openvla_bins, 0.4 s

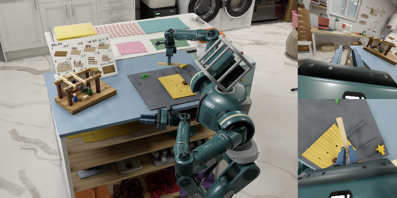R 139 -250 2368, 1 83 55, 6 -55 83, 11. L -31 98 1734, -100 -5 6, 7 -54 84, 30. Base. Camera 1225, 0 -83 -55

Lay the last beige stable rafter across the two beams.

74 118 83 128 190 169 0 128 128 128 128 128 128 71 128 128 128
